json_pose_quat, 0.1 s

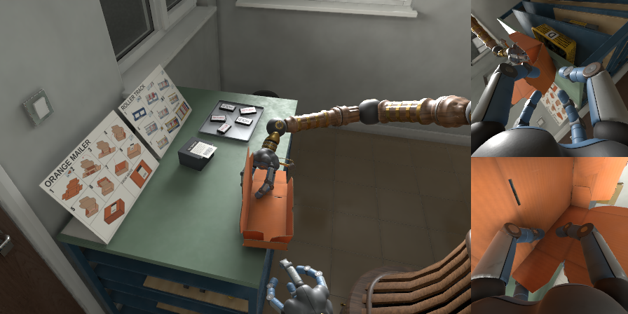R 770 -99 853, 15 84 -52, 73 26 64, 39, tips 0 -27 177, 31 0 179, 0 32 179, -31 2 179. L 596 243 907, 48 -77 -42, -36 27 -89, 59, tips 0 40 179, 40 0 179, -1 -39 178, -39 0 179. Base. Camera 616 713 1783, 20 -72 -67, -97 -25 -2
{"right": {"position": [0.770, -0.099, 0.853], "rotation": [0.133, -0.383, -0.783, -0.472], "gripper": 0.039, "thumb": [0.000, -0.027, 0.177], "index": [0.031, 0.000, 0.179], "middle": [0.000, 0.032, 0.179], "ring": [-0.031, 0.002, 0.179]}, "left": {"position": [0.596, 0.243, 0.907], "rotation": [0.103, -0.296, 0.789, -0.528], "gripper": 0.059, "thumb": [0.000, 0.040, 0.179], "index": [0.040, 0.000, 0.179], "middle": [-0.001, -0.039, 0.178], "ring": [-0.039, 0.000, 0.179]}, "base": [0.000, 0.000, 0.000]}

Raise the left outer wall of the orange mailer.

{"right": {"position": [0.769, -0.097, 0.846], "rotation": [0.133, -0.379, -0.780, -0.480], "gripper": 0.045, "thumb": [0.000, -0.032, 0.178], "middle": [0.000, 0.031, 0.179], "ring": [-0.031, 0.000, 0.179]}, "left": {"position": [0.599, 0.227, 0.898], "rotation": [0.109, -0.297, 0.788, -0.527], "gripper": 0.060, "thumb": [0.000, 0.039, 0.179], "middle": [0.000, -0.039, 0.178]}}
